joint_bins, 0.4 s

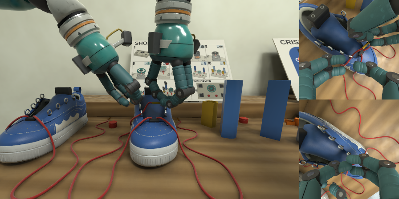R joints 117 51 -73 116 -93 88 51, 459 -32 102, 20 4 -98, -74 -64 -18, 0, tips 0 -3 129, 12 3 131, -12 8 130. L joints 103 69 -67 126 -96 56 -65, 465 34 102, 22 -52 -82, -86 -50 8, 12, tips 0 15 129, 12 -14 131, -12 -14 131. Torso joints 379. Base. Head 0 10. Camera 187 0 159, 98 0 -17, 0 -100 0

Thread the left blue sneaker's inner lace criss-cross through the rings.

128 129 128 130 126 127 127 0 128 128 128 128 128 128 128 128 128 128 128 128 131 123 129 135 25 128 128 128 128 128 128 128 128 128 128 128 128 128 128 128
